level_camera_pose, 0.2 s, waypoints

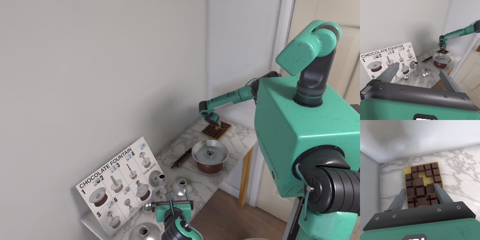R 176 1087 1455, 35 83 42, 78 -1 -63, 76. L -77 774 611, -14 29 95, 99 11 12, 110. Base. Camera 1163, -3 59 81, 100 5 0
R544772614535583542578499437076 L481694403486529595599511512110 B500500500

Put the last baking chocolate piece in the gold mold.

R551774618535583542578499437072
